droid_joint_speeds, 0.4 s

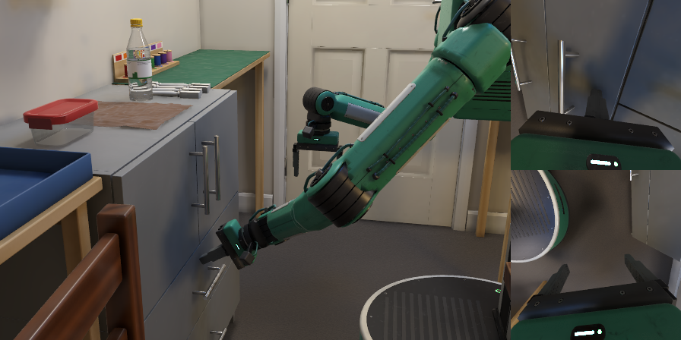R joints 12 27 -31 116 32 -110 131, 439 -200 589, 0 0 -100, 100 0 0, 108. L joints 41 19 -90 67 -24 -51 15, 678 103 444, 86 0 -51, 51 0 86, 0. Torso joints 478. Base. Camera 249 1363 1127, 22 -92 -32, -97 -23 0

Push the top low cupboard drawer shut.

[0.00, 0.00, 0.00, 0.00, 0.00, 0.00, 0.00, 0.02, -0.11, 0.12, 0.01, 0.28, -0.11, -0.17, 0.02, 1.00, 0.000, 0.000, 0.000, 0.000]
